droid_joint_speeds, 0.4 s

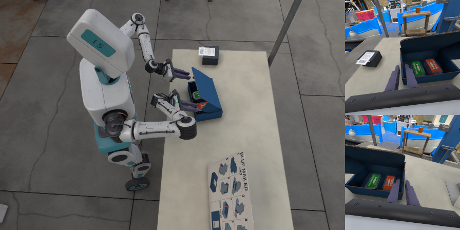R joints 97 19 -120 130 28 -96 126, 479 -89 962, 83 -7 -55, -9 -100 -1, 20. L joints 85 47 -110 135 12 -79 100, 501 144 964, 83 -8 -55, -9 -100 1, 20. Torso joints 387. Base. Camera 194 -774 2208, 10 47 -87, 96 -26 -3

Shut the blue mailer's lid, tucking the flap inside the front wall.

[0.02, 0.01, 0.02, 0.01, 0.04, 0.01, -0.03, 0.84, 0.00, 0.00, 0.01, 0.02, 0.01, -0.01, -0.01, 0.84, 0.001, 0.000, 0.000, 0.000]
